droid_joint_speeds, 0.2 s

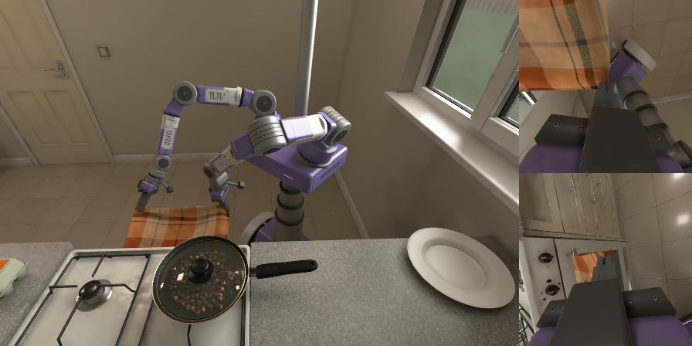R joints 30 61 4 87 -13 -13 31, 612 -351 826, 67 0 -74, -60 -59 -54, 2. L joints -7 73 27 101 -65 45 18, 357 -87 829, -13 -5 -99, -88 -46 13, 2. Torso joints 291. Camera 821 586 1604, -57 -56 -60, -69 72 -2

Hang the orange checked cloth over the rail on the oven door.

[0.18, 0.54, -0.02, -0.41, -0.11, -0.07, -0.06, 1.00, -0.07, 0.63, -0.16, -0.42, -0.25, -0.11, 0.11, 1.00, 0.002]
